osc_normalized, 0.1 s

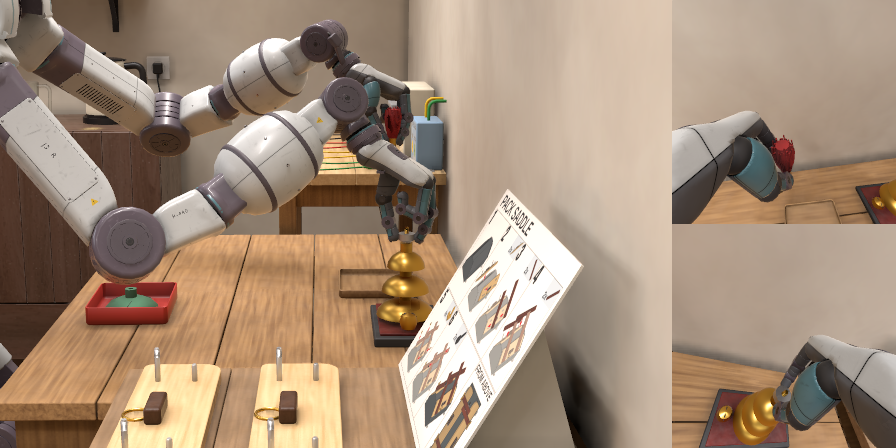R 830 -192 182, 1 2 -100, 88 -48 -1, 13, tips 21 35 153, 23 81 154, 9 55 79. L 859 142 305, 5 -40 -91, -100 -9 -1, 0, tips 22 -44 152, 24 -74 154, 9 -56 78. Base. Camera 492 -1942 590, 12 97 -22, 99 -12 0

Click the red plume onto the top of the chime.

[0.000, 0.000, 0.000, -0.002, -0.003, -0.092, 0.79, 0.000, -0.006, -0.001, 0.000, 0.000, 0.000, 0.000, 0.000, 0.000, 0.000, 0.000, 0.000, 0.000, 0.000, 0.000, 1.00, 0.000, 0.000, 0.000, 0.000, 0.000, 0.000, 0.000, 0.000, 0.000, 0.000, 0.000, 0.000]
